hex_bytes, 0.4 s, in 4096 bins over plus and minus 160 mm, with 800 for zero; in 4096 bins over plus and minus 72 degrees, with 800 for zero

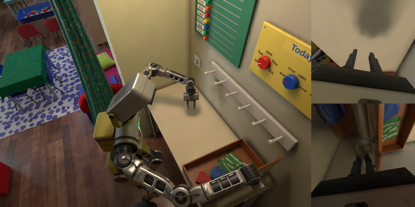R 344 995 315, 32 94 13, -38 0 93, 13. L 130 1171 948, -1 94 -34, 100 0 -4, 36. Base. Camera 1284, -9 75 65, 99 12 0

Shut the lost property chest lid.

7FE7FC80F7FE7FE802EFD800800800800800800AD3800800800
